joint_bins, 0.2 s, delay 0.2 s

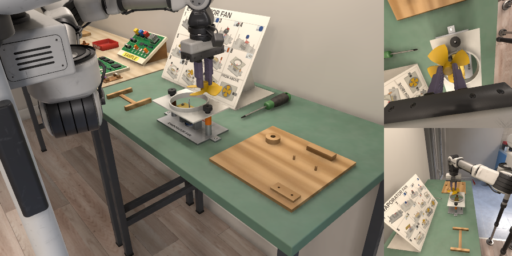R joints -77 109 75 122 66 92 39, 617 76 134, 0 0 -100, -100 -6 0, 20. Torso joints 583. Base. Camera 96 -648 483, 48 73 -48, 82 -57 -6

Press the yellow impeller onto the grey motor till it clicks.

123 124 132 133 133 125 129 22 128 128 128 128
